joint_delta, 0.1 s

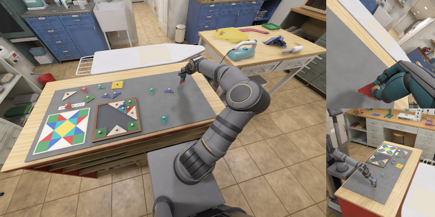R joints 67 39 64 93 -47 33 15, 573 -144 69, 3 0 -100, 100 -8 3, 8, tips 12 28 105, 18 48 106, 3 49 105. Torso joints 491. Base. Head -14 54. Camera 10 140 573, 56 -14 -81, -25 -97 0

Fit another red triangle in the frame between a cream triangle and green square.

R573469597592544490435492t500502500i500498499m500499500 B500500500
